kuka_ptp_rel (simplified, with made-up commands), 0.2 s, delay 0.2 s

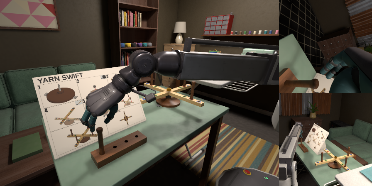R joints -63 94 268 -1 -50 -39, 453 783 148, 44 2 -90, -5 100 0, 37, tips 15 21 122, 24 73 123, 7 73 123, -8 31 78, -18 33 70. Torso joints 543. Base. Camera 68 926 400, 73 -58 -36, -62 -79 0

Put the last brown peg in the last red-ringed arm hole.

PTP_REL {A1 -0.01, A2 -0.37, A3 -0.2, A4 -0.01, A5 0.38, A6 0.01}
GRIP(23.9)
SET_thumb({thumb_x 0.2, thumb_y -1.1, thumb_z 0.3})
SET_middle({middle_x 0.1, middle_y -0.9, middle_z 0.3})
